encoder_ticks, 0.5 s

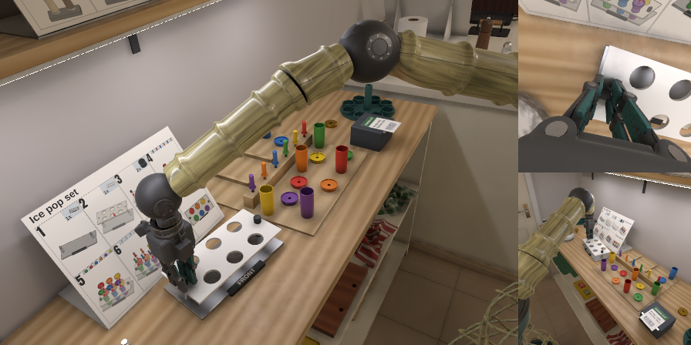R joints 112 -16 35 53 -30 -64 65, 885 222 936, 1 0 -100, -40 -92 0, 16. Torso joints 644. Base. Camera 492 711 1616, 29 -76 -58, -95 -30 -8
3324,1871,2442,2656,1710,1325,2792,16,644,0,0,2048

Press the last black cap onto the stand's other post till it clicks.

3323,1871,2442,2655,1710,1325,2791,32,644,0,0,2048
